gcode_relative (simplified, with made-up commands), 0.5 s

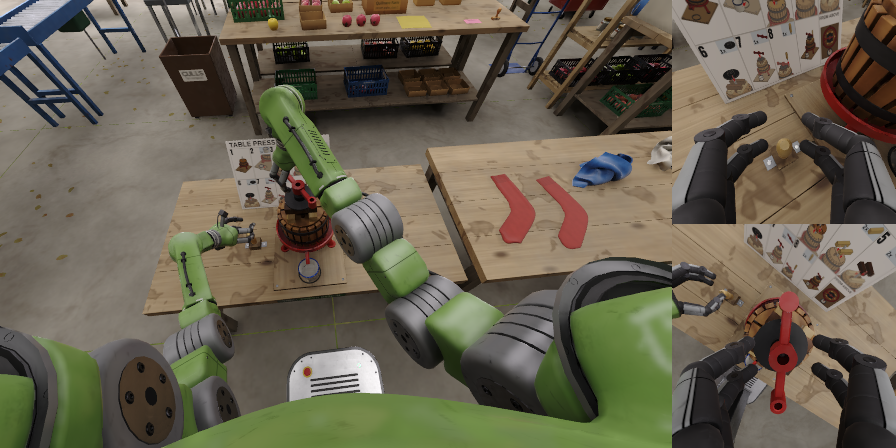R 628 63 370, 17 4 -98, 62 -78 7, 64, tips 18 -40 147, 18 40 147, -18 41 147, -18 -41 147. L 613 277 143, 65 -38 -66, -51 -86 0, 38, tips 18 27 146, 18 -27 147, -18 -26 146, -18 27 147. Base. Camera 104 -5 913, 53 -6 -84, -11 -99 0

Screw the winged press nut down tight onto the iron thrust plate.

T1 G91 G1 X33.3 Y24.2 Z17.7 A8.1 B-24.7 C17.8 S90.1
T1 M100 (thumb) 0.2 -6.8 0.1
T1 M100 (index) 0.0 6.7 0.3
T1 M100 (middle) 0.0 5.7 0.0
T1 M100 (ring) 0.0 -5.6 0.2
T2 G91 G1 X-0.1 Y-0.1 Z0.1 A0.0 B0.0 C0.0 S37.8
